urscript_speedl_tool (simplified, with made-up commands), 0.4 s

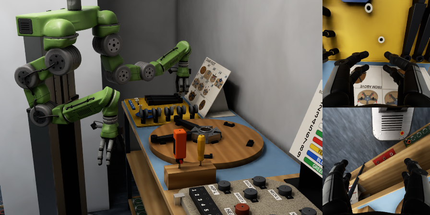R -214 723 1537, 0 100 0, 32 0 95, 126, tips 18 -74 147, 18 74 147, -18 74 147, -18 -74 147. L 116 665 2292, -4 100 -2, -23 1 97, 35, tips 18 25 146, 18 -25 146, -18 -25 146, -18 25 146. Base. Camera 782, 0 32 95, 100 1 0

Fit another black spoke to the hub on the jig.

right: speedl(in_tool([0.001, 0.001, 0.000, 0.00, 0.00, 0.00]), a=5)
right: rq_move(0)
right: set_thumb([0.000, 0.000, 0.000])
right: set_index([0.000, 0.000, 0.000])
right: set_middle([0.000, 0.000, 0.000])
right: set_ring([0.000, 0.000, 0.000])
left: speedl(in_tool([0.096, 0.231, 0.072, 0.01, 0.04, 0.00]), a=5)
left: rq_move(185)
left: set_thumb([0.000, 0.000, 0.000])
left: set_index([0.000, 0.000, 0.000])
left: set_middle([0.000, 0.000, 0.000])
left: set_ring([0.000, 0.000, 0.000])
set_base([0.000, 0.000, 0.000])
